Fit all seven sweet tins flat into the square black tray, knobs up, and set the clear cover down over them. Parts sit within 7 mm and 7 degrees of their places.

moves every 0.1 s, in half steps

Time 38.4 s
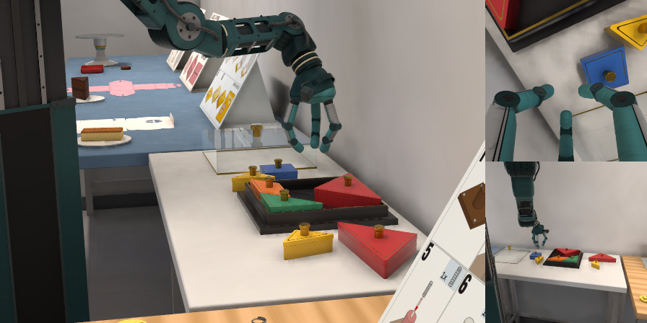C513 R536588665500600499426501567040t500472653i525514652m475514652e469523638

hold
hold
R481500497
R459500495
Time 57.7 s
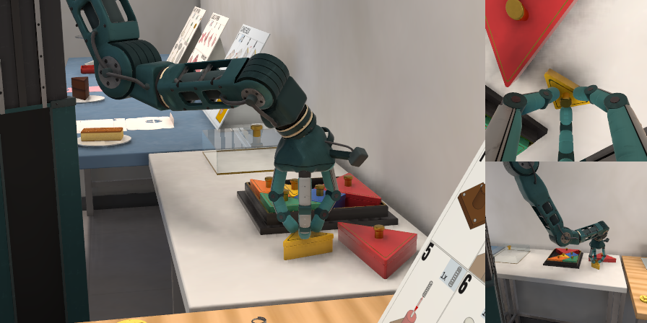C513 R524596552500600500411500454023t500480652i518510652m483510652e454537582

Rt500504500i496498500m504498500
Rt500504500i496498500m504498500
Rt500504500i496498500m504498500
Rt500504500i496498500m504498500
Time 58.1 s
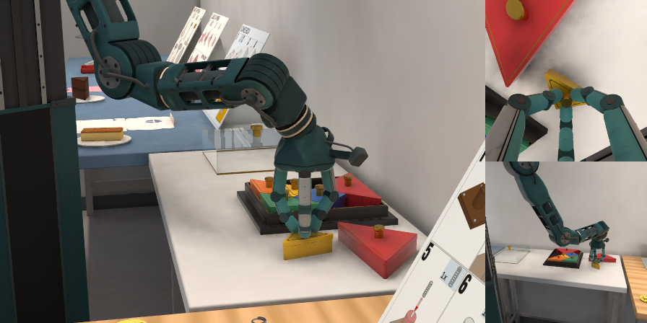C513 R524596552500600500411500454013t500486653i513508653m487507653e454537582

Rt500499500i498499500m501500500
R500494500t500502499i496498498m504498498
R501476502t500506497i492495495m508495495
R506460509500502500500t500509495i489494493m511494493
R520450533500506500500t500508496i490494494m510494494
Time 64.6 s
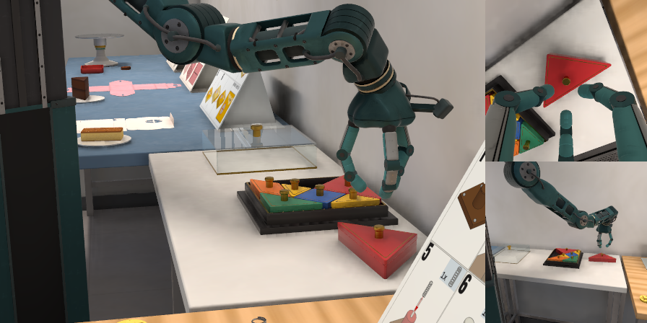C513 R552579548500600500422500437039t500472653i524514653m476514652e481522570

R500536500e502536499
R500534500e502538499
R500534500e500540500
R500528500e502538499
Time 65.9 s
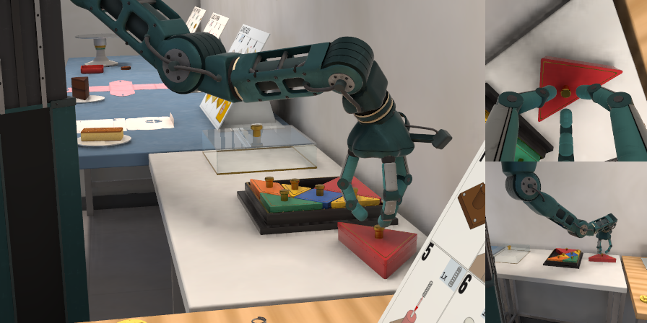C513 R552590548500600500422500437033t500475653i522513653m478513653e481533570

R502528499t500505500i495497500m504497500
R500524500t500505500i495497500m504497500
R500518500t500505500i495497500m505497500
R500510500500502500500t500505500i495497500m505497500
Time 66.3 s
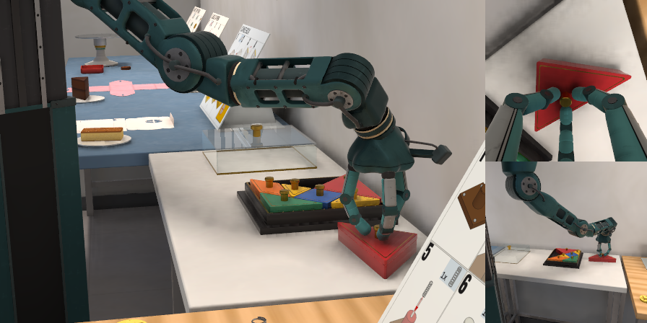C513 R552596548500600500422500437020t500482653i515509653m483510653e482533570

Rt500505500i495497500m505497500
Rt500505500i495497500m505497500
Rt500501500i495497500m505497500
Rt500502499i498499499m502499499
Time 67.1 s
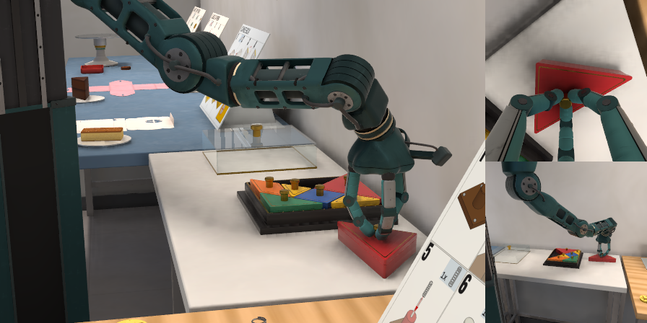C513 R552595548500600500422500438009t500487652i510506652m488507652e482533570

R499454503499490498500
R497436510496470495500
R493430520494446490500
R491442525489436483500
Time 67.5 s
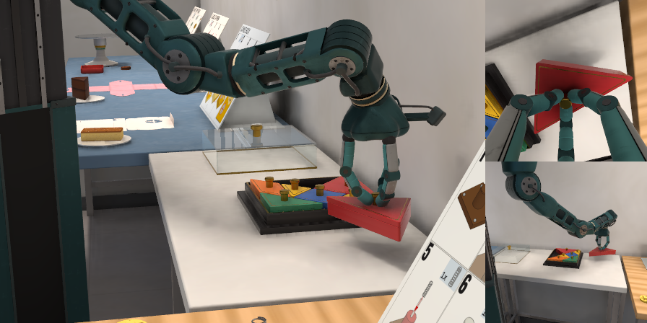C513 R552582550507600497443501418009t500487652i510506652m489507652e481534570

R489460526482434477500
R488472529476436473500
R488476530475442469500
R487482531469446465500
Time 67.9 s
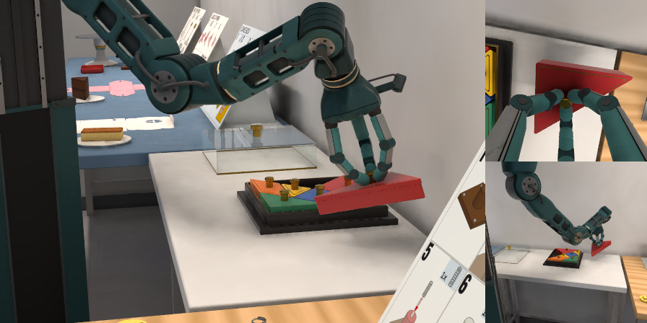C513 R550576556533594487485492401009t500487652i510506652m489507652e476542575

R487486531466448462500
R487488531462450464500
R487490531459454467500
R488494535456454470500
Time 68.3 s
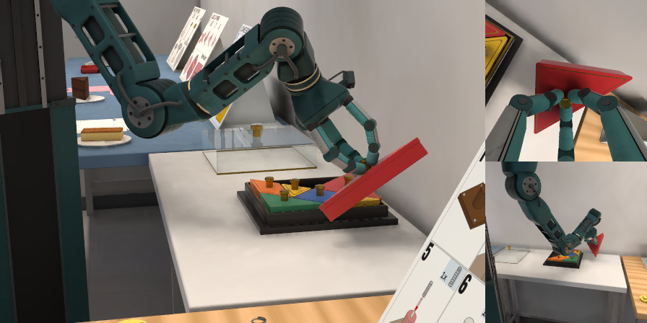C513 R548573562559578480512467406009t500487652i510506652m489507652e464554583

R487494537451452474500
R486494540450452481500
R487498542447452487500
R487500542445454492500
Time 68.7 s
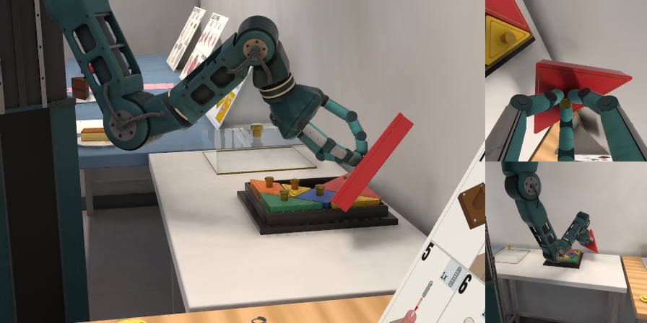C513 R545572572579558479536429440009t500487652i510506652m489507652e454560592

R485500545445454496500
R486498546444454501500
R485500545443456503500
R485500545443456508500
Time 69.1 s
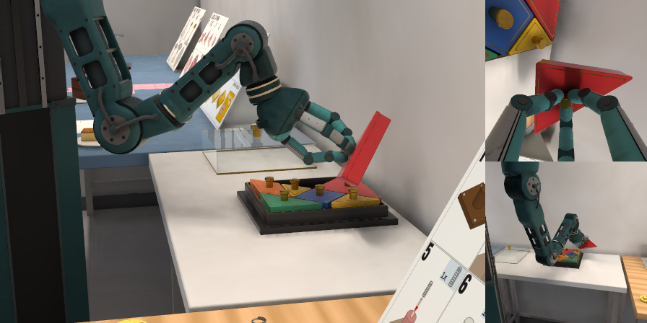C513 R542572582585550484549414490009t500487652i510506652m489507652e448563598

R486498546444456510500
R486498546444456511500
R487500544444456516500
R487498544447454519500
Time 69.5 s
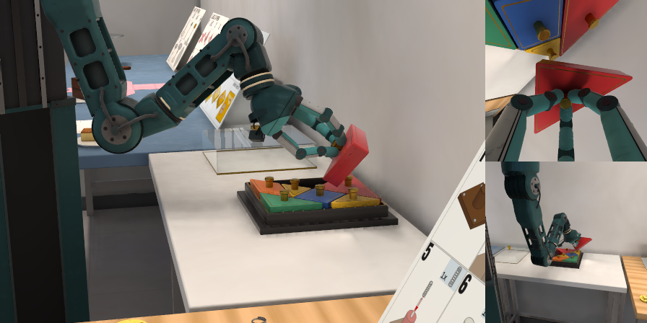C513 R540572591584553490553423537008t500487652i510506652m489507652e446564604

R487498544448454521500
R487498542451452522500
R488498541454452525500i490493494m510493494
R490498540455450528500i490493494m509493494
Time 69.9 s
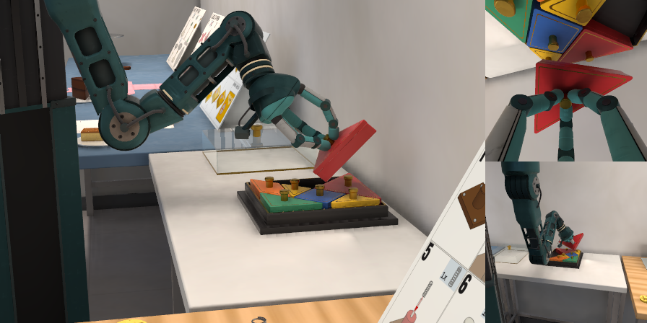C513 R536572602574567498540458582008t500487652i510506652m489507652e447564608

R490498540459448531500i490493494m509493494
R490498539464448534500i490493494m509493494
R491498538465448537500i490493494m509493495
R491500538467446537500i490493494m509493495
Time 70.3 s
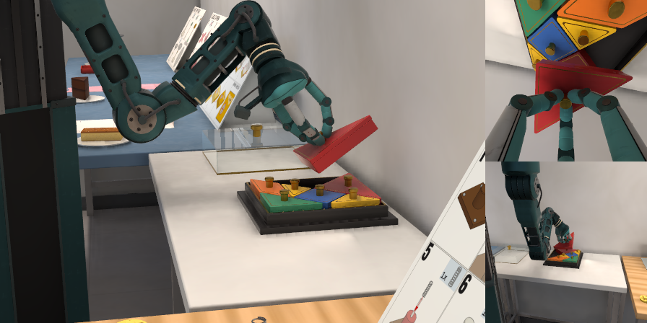C513 R534572610553585503509491599009t500487652i510506652m489507652e453562612

R491500538472444537500i490493494m509493495
R491502538475444536500i490493494m510493494
R492506540478442537500i490493494m510493494
R490512545483442539500i490493494m510493494
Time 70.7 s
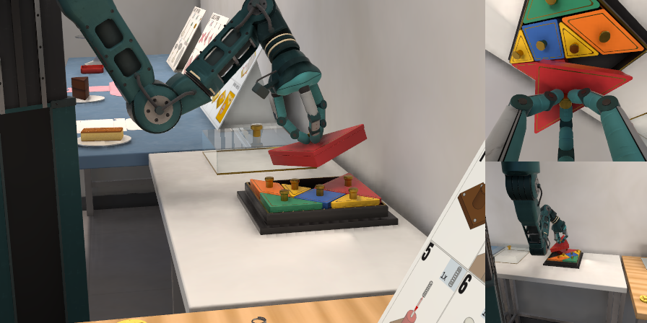C513 R531573619526597503467506594009t500487652i510506652m489507652e459558616

R488518550486446540500i490493494m509493494
R488528541490462534500i490493494m509493494
R493534526494480528500i490493494m509493494
R496524512498494516500i490493494m509493495
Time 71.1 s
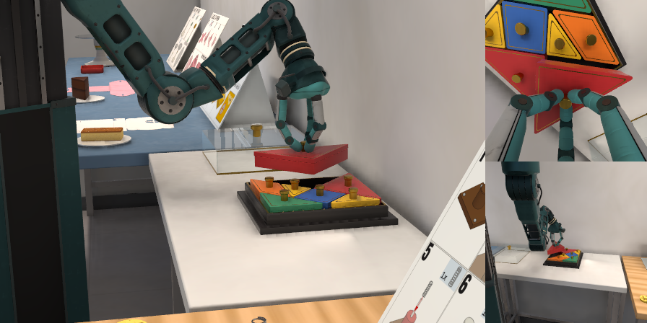C513 R529579626502600500445501583008t500487652i510506652m489507652e464555620

Ri490493494m509493495
R499500498500500500500i490493494m509493495
Ri491493494m509493494
R500500500i491493494m509493494
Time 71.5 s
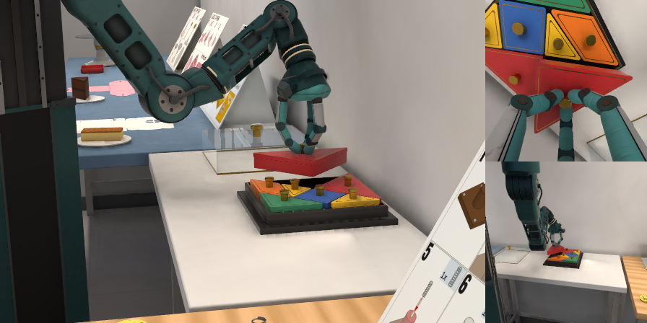C513 R529580627500600500444500583008t500487652i510506652m489507652e465554621

R498508501i491493494m509493494
R496518501500498500500i491493494m509493495
R496526501i491493494m509493495
R498532501i491493494m509493495
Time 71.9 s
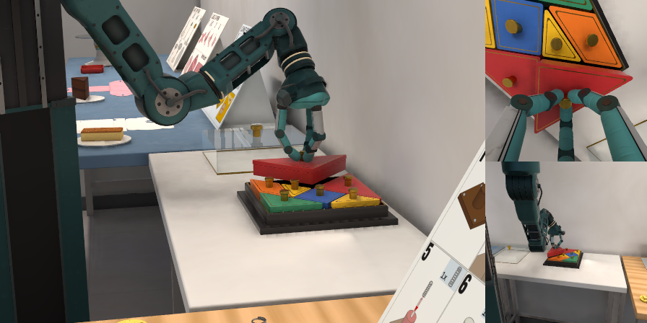C513 R528585627500600500443500582009t500487652i510506652m489507652e463556620

R499534498i491493494m509492494
R500532500i491493494m509492494
R500526500i491493494m509492494
R500520500i491493495m509492495
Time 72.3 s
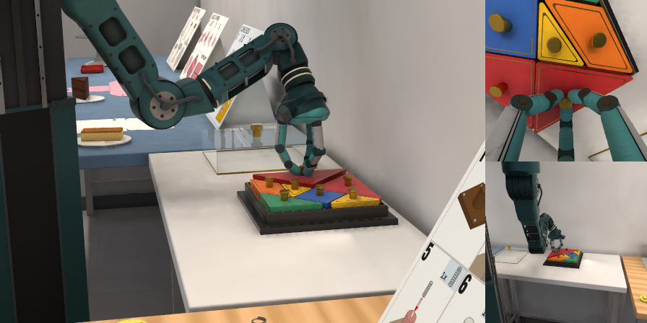C513 R528592627500600500443500582008t500487652i510506652m489507652e461557619

R497514499i491493495m509492495
R498508501i491493495m509492495
R500502500i491493494m509492494
Ri491493494m509492494
Ri491493494m509492494
R500502500i491493494m509492494
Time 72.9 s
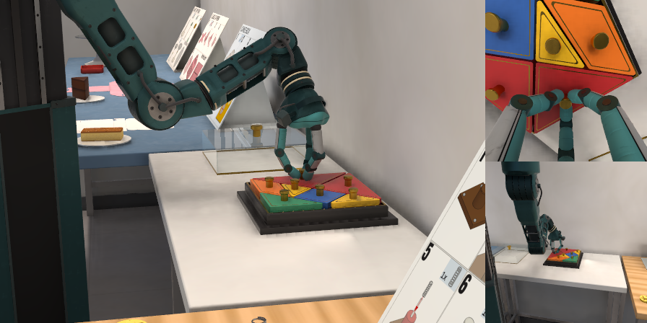C513 R528593627500600500443500582008t500487652i510506652m489507652e460557619

R500502500498500501500t500507497i492494496m507494496
Rt500503499i497498499m503498499
Rt500499500i501500500m499500500
Rt500499500i501501500m499501500
Rt500498500i502501500m498501500
R500500500t500497500i502501500m498501500
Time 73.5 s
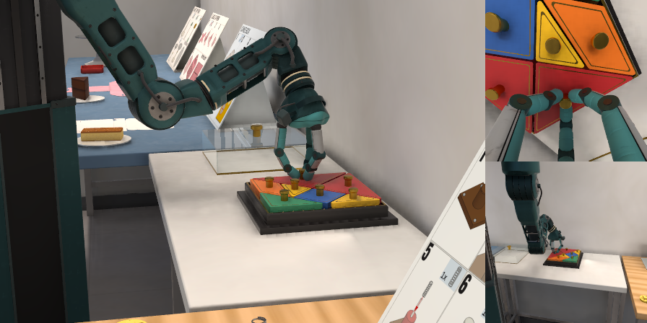C513 R528593627500600499443501582011t500486652i511506652m487507652e460557619

R500498500t500494500i506503500m495503500
R500492500t500487500i512507500m489506500
R500484500t500484500i515509500m485509500
R500470504t500487500i513508500
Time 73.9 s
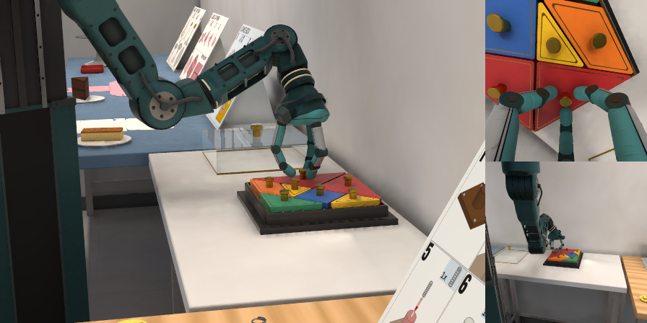C513 R528591627500600499443501582034t500474652i521512652m478512652e461557619

R496456512500498500500
R489452543500494500500
R481454576500488500500
R476468596500484500500
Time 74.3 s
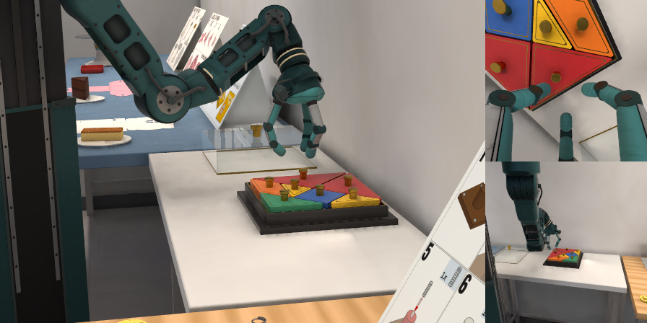C513 R526582636500600499440501580050t500467652i529517652m471517652e463555625

R474482603501482502500
R472494604501480502500
R474498603502478499500
R474500603502480499500
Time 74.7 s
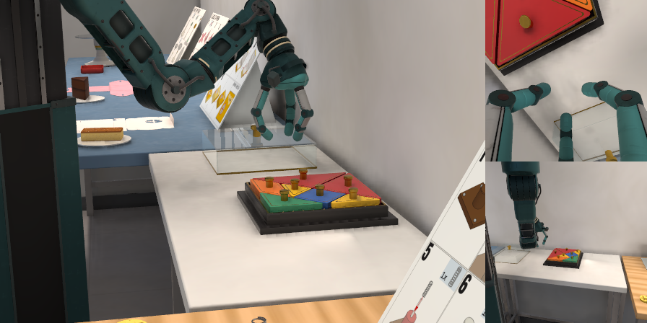C513 R520579659500600499428501570050t500467652i529517652m471517652e461552635

R475498605503480501500
R473500605501480502500
R473500605500480500500
R472500604502480499500
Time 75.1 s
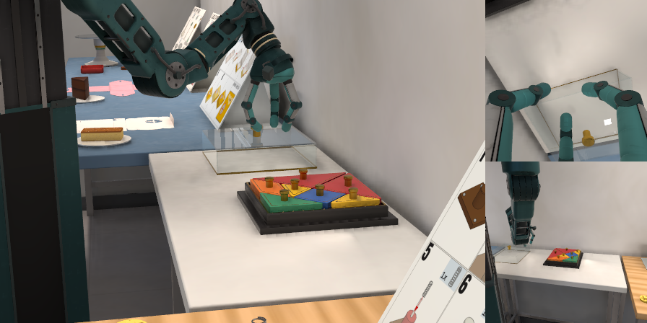C513 R514579682500600499419501558050t500467652i529517652m471517652e459546647

R472500604503480501500
R474500603503482501500
R475502600502484499500
R480508579502490499500
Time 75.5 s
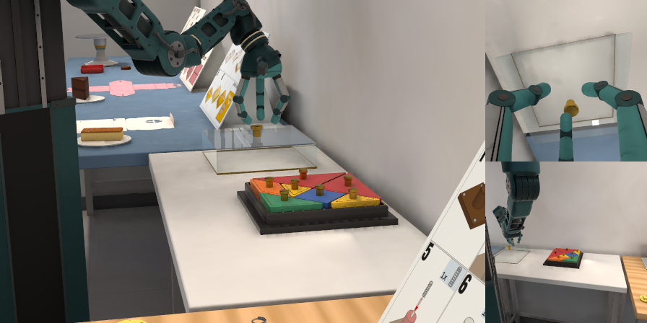C513 R509580704500600499411500546050t500467652i529517652m471517652e458537659

R487512553502496499500
R493508524
R498502505
hold
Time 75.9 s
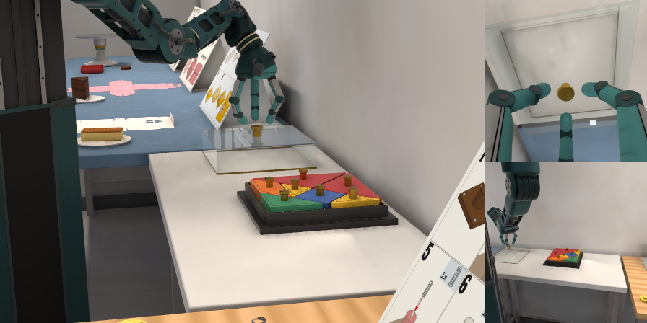C513 R506581712500600500410500545050t500467652i529517652m471517652e457533664

hold
R502512499t500502500i499499500m501499500
R500524500t500505500i496498500m504498500
R500528500
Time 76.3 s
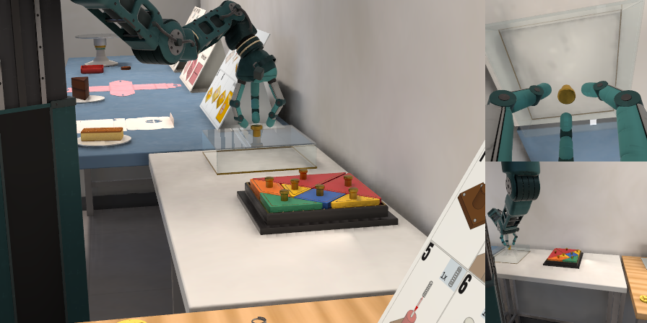C513 R507584712500600500411500545048t500469652i528516652m472516652e457533663

R500526500500498500500t500505500i496498500m504498500
R500522500t500505500i496498500m504498500
R500516500i496498500m504498500
Rt500504500i496498500m504498500
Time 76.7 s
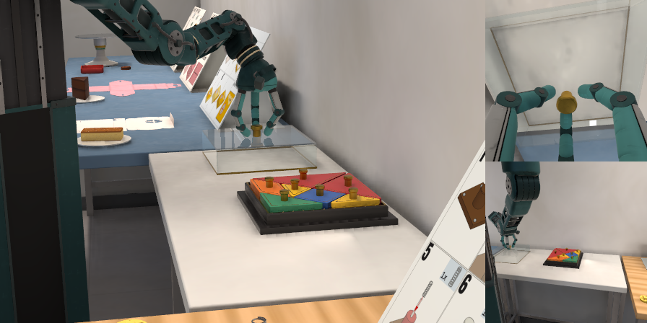C513 R507589712500600500410500544036t500475652i523514652m476514652e457533663

R499502498t500504500i496498500m504498500
Rt500504500i496498500m504498500
Rt500504500i496498500m504498500
R500500500t500504500i496498500m504498500
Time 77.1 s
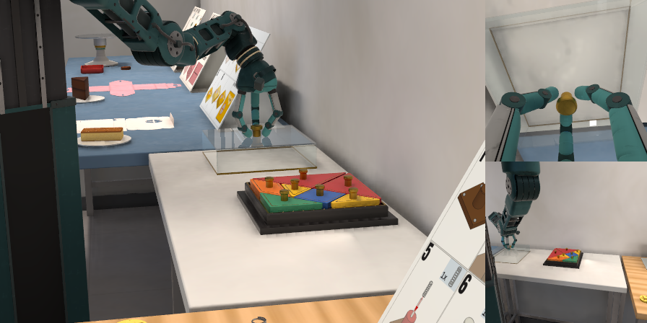C513 R507589712500600500410500544027t500479652i519511652m481511652e457534663

Rt500504500i496498500m504498500
Rt500504500i496498500m504498500
Rt500504500i496498500m504498500
Rt500504500i496498500m504498500
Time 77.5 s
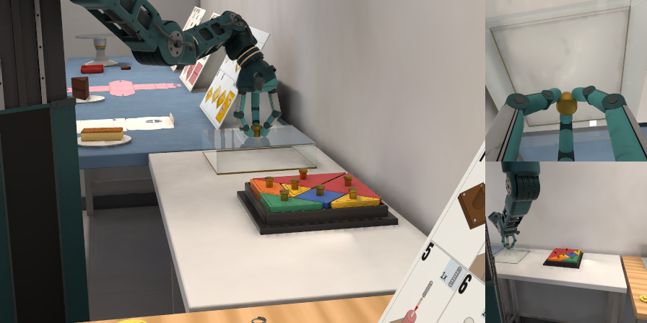C513 R507589712500600500410500544018t500483652i515509652m484509652e457534663

R500494500t500499500i496498500m504498500
R499474498t500504498i495497497m505497497
R502450493t500511494i487493492m513493492
R507428474t500518491i480489487m520488487
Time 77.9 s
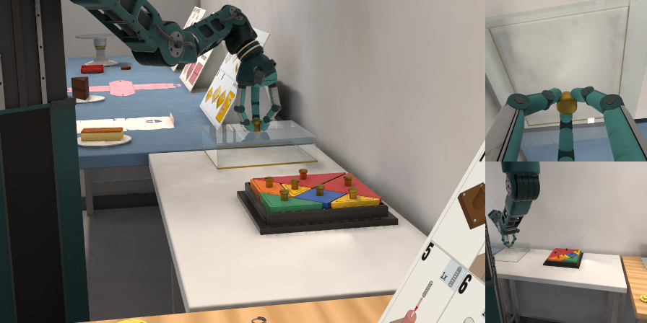C513 R507584711500600500410500544015t500485652i514508652m486508652e457534663

R512418450t500517491i480488486m521488486
R519432424t500515492
R523454407
R524476398i481489487
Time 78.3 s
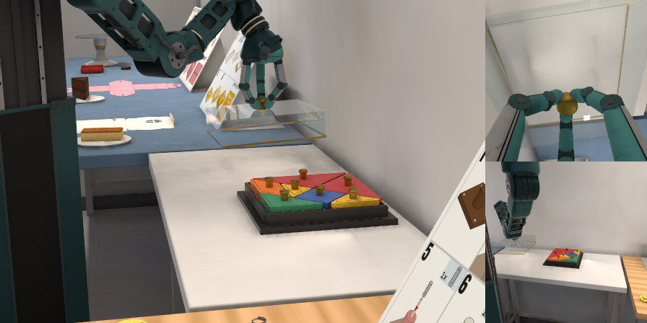C513 R511570696500600500410500544012t500486651i513507651m487508652e459540655

R525486395500502500500i481489488
R525494395
R525496395
R525498395
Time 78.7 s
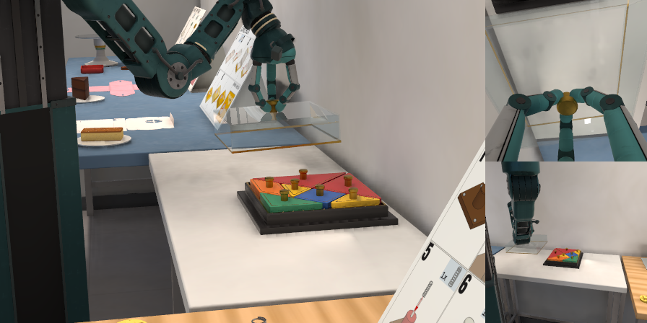C513 R516569673500600501411500545012t500486651i513507651m487508652e461548642

R525498395
R526498397
R526498397
R525498395
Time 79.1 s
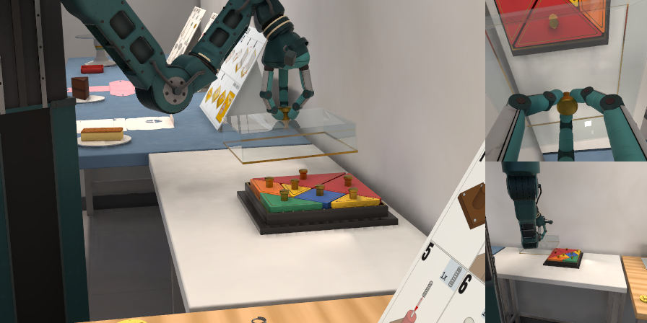C513 R522569650500600501411500545012t500486651i513507651m487508652e463553630

R525498395
R525498395
R525500395
R526504397
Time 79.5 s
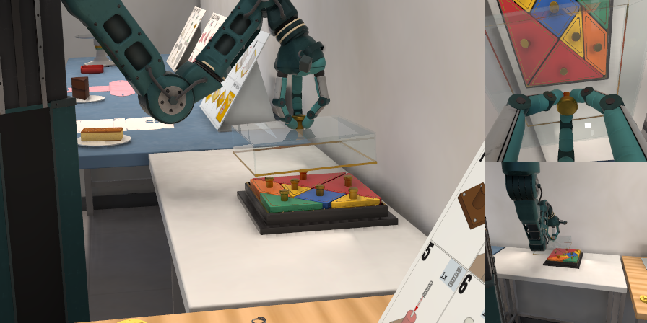C513 R527569627500600501411499545012t500487651i513507651m487508652e465555619

R524508404499502498500
R516514427
R508520456
R503514481
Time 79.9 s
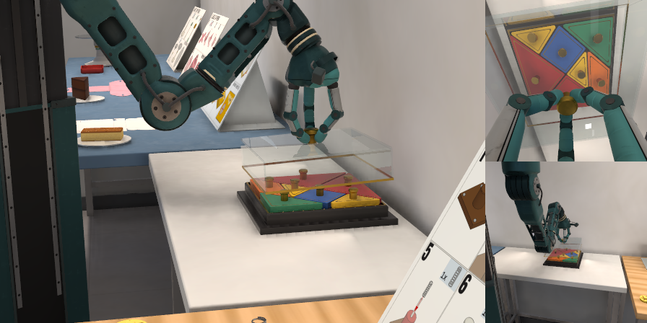C513 R531572612500600501411500545012t500487651i513507651m487508652e465556611

hold
hold
hold
R499502498501500504500
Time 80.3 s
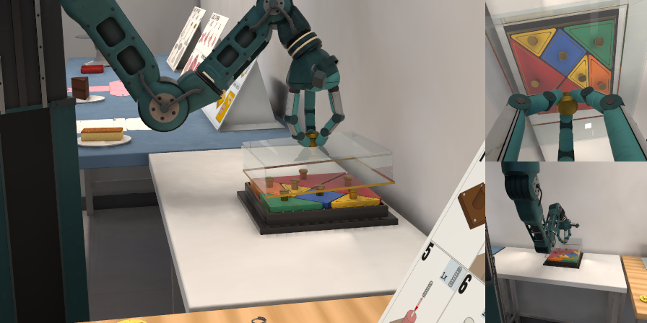C513 R532573610500600500411500545012t500487651i513507651m487508652e464556610

R501510497503502507500
R501516497503502507500
R500520500502500506500
R500524500
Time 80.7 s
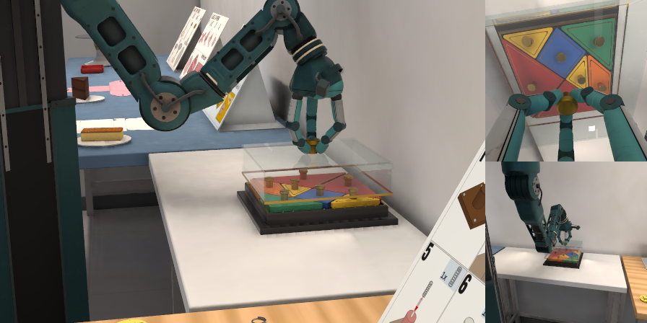C513 R532577610495600502411495546012t500487651i513507651m487508652e465556610

R500524500
R497526499
R497526499
R500522500
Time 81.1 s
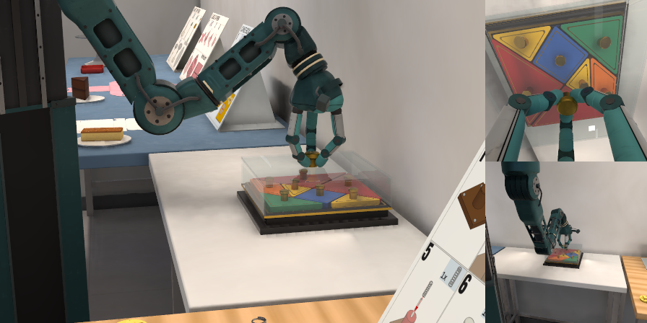C513 R532583610495600502411494546012t500487651i513507651m487508652e462558609

R500514500
R498508501
R498504501
R500502500
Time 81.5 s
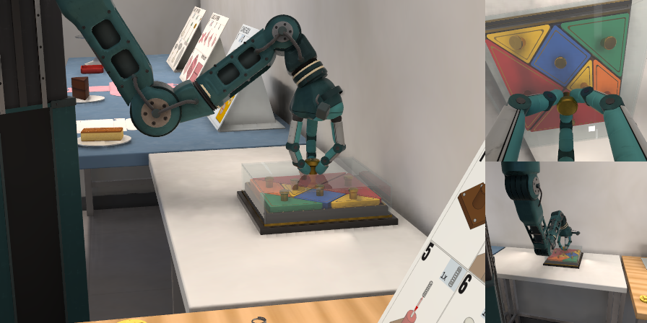C513 R532586610495600502411495546012t500487651i513507651m487508652e461558609

hold
Rt500513493i480490487
hold
R500502500t500510495i485492491m516491490
Rt500504498i495497497m506497497
R498500501t500499500i501500500m499500500
Rt500499500
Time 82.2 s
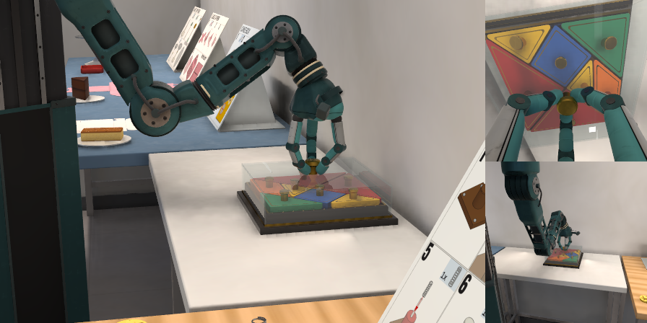C513 R532586610495600502411495546013t500486651i513508652m486508652e461558609

Rt500498500i501501500m499501500
R500498500t500497500i502501500m498501500
R500496500t500493501i505503500m495503500
R500490500t500486501i511506500m489506500
R499484498t500483501i514508500m486508500
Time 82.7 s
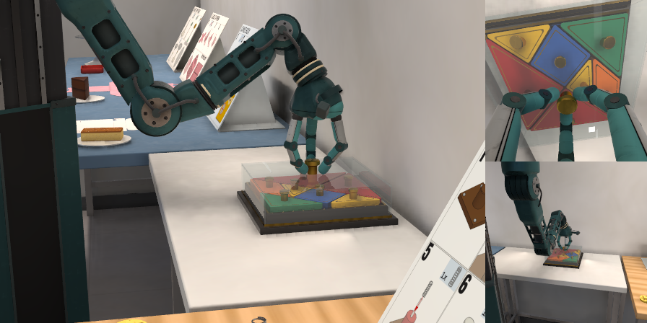C513 R532585610495600502411495546027t500478652i519511652m481511652e461558609

R493478498t500482500i516509500m484509500
R484468498t500485500i514508500m486508500
R467456494499494498500
R451448489498488494500
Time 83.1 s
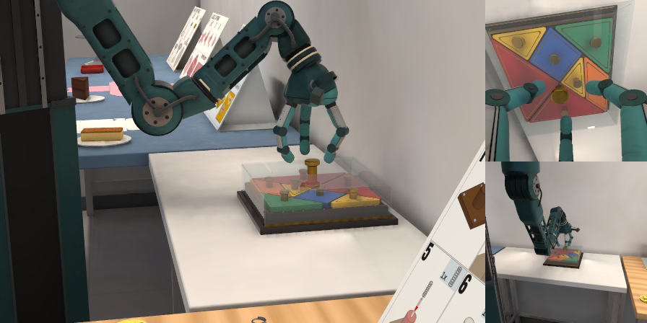C513 R528578609496600502410496544066t500458652i535520652m464521652e461558609

R442446489498486494500
R442446491499486496500
R454458492497490499500
R470472495498494501500
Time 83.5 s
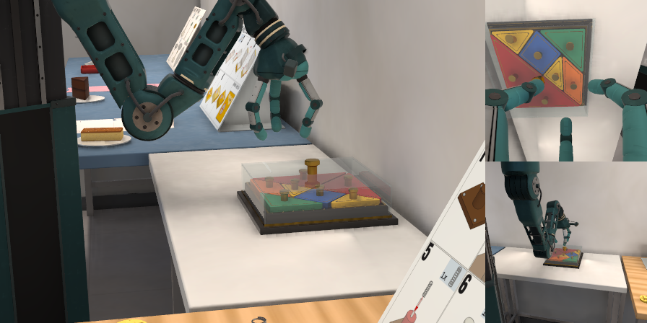C513 R516567607500600500407500536070t500457652i537522652m462522652e458560608

R486486497
R497494499
R502498499500500500500
R500500500
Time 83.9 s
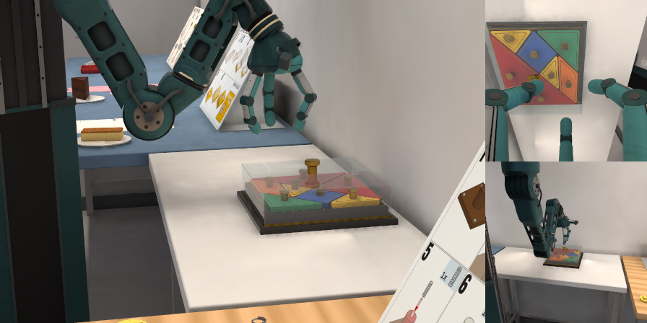C513 R515565607500600500406500534070t500457652i537522652m462522652e458560608

hold
hold
hold
hold
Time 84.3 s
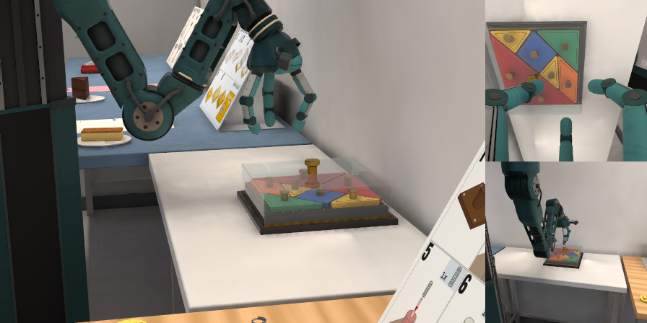C513 R514565607500600500406500534070t500457652i537522652m462522652e458560608

hold
hold
hold
hold
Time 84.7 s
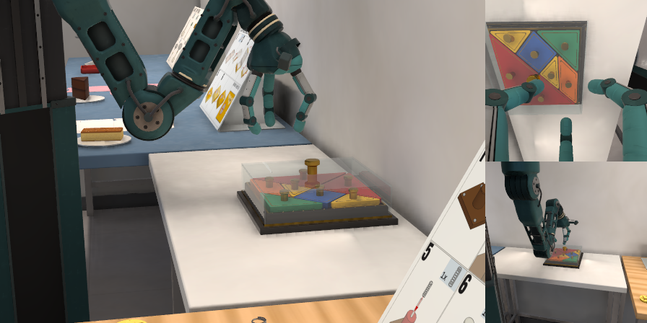C513 R514565607500600500406500534070t500457652i537522652m462522652e458560608

done
